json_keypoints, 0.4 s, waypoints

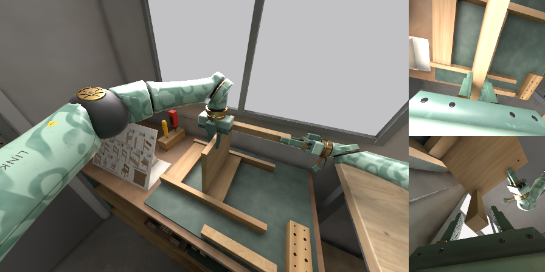R 631 -298 260, 40 92 0, -83 36 42, 62. L 561 -9 274, -1 1 -100, -41 -91 0, 20. Base. Head 3 36. Camera 158 5 609, 80 5 -59, 6 -100 0
{"right": {"points": [582.7, -408.3, 260.1, 664.7, -313.2, 243.1, 596.7, -283.6, 277.9]}, "left": {"points": [561.7, -9.6, 394.1, 552.8, -27.1, 274.1, 569.1, 9.3, 274.2]}, "base": [0.0, 0.0, 0.000], "head": [0.059, 0.635]}

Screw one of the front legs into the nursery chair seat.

{"right": {"points": [569.1, -439.7, 260.4, 651.1, -344.6, 243.2, 583.2, -315.0, 278.1]}, "left": {"points": [561.4, -9.9, 409.5, 547.2, -38.2, 289.4, 573.9, 19.8, 289.6]}}
